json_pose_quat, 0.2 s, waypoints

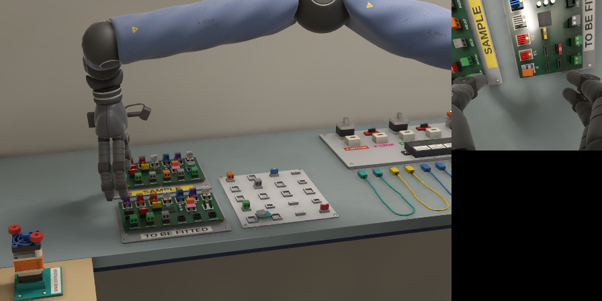R 989 76 81, -6 -5 -100, -51 86 -1, 122, tips 0 -74 177, 15 70 178, -15 70 178. Base. Camera 6 1234 774, 48 -78 -39, -85 -52 -1
{"arm": {"position": [0.989, 0.076, 0.081], "rotation": [0.037, 0.262, -0.964, 0.018], "gripper": 0.122, "thumb": [0.000, -0.074, 0.177], "index": [0.015, 0.070, 0.178], "middle": [-0.015, 0.070, 0.178]}, "base": [0.000, 0.000, 0.000]}

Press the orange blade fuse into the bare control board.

{"arm": {"position": [0.989, 0.075, 0.081], "rotation": [0.033, 0.261, -0.964, 0.024], "gripper": 0.093, "thumb": [0.000, -0.063, 0.177], "index": [0.015, 0.050, 0.178], "middle": [-0.015, 0.051, 0.178]}, "base": [0.000, 0.000, -0.001]}
